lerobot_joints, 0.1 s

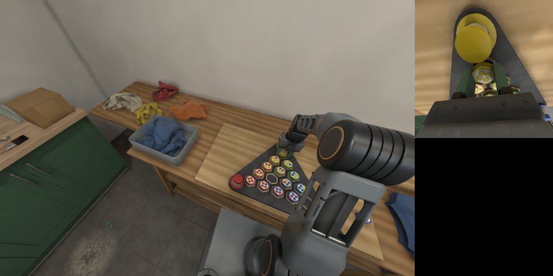R joints 3 29 100 0 51 0, 524 -22 60, -1 -1 -100, -5 -100 1, 38. Torso joints 511. Base. Camera 12 194 635, 60 23 -76, 36 -93 0
{"j1.pos": 2.6, "j2.pos": 28.9, "j3.pos": 100.2, "j4.pos": -0.5, "j5.pos": 51.5, "j6.pos": 0.3, "grip.pos": 40, "t1.pos": 511.4, "forward.pos": 0.0, "left.pos": 0.0, "turn_left.pos": 0.0}

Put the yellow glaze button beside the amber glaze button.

{"j1.pos": 2.6, "j2.pos": 29.4, "j3.pos": 100.3, "j4.pos": -0.5, "j5.pos": 51.0, "j6.pos": 0.3, "grip.pos": 34, "t1.pos": 511.4, "forward.pos": 0.0, "left.pos": 0.0, "turn_left.pos": 0.0}
